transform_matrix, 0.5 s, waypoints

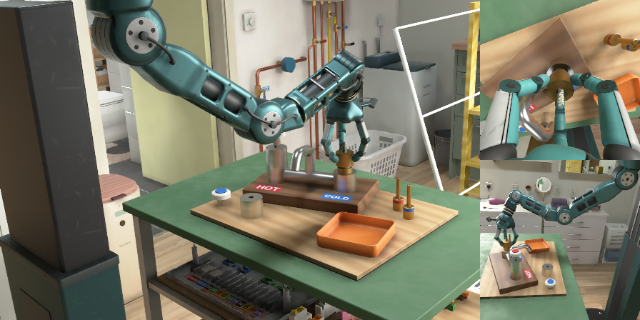R 648 -32 137, 0 0 -100, -72 -69 0, 39, tips 0 -28 152, 24 14 153, -24 14 153. Base. Camera -512 -925 631, 63 70 -32, 73 -68 -6
matrix: 0.690 -0.724 0.000 0.648 -0.724 -0.690 -0.002 -0.032 0.001 0.001 -1.000 0.137; gripper: 0.039; thumb: 0.000 -0.028 0.152; index: 0.024 0.014 0.153; middle: -0.024 0.014 0.153
base: 0.000 0.000 0.000

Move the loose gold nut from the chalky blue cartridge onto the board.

matrix: 0.690 -0.724 0.000 0.648 -0.724 -0.690 -0.002 -0.032 0.002 0.001 -1.000 0.170; gripper: 0.025; thumb: 0.000 -0.018 0.148; index: 0.008 0.005 0.145; middle: -0.008 0.005 0.146
